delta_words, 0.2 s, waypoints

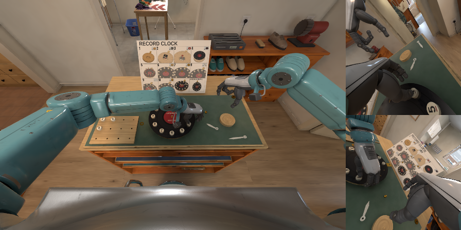R 234 376 352, 0 100 1, -51 -1 86, 47, tips 15 5 124, 15 89 124, 6 43 74. L 102 488 313, 9 100 3, -93 10 -35, 33, tips 15 -22 124, 24 -69 125, 6 -69 125. Base. Head 0 55. Camera 553, 0 82 58, 100 0 0

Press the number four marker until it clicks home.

R away 1 tipnear 1 close 1t500500500i500500500m500500500 L left 2 up 1 away 1 tipaway 0 open 7t501502501i500493500m500493500 B500499500 E499500
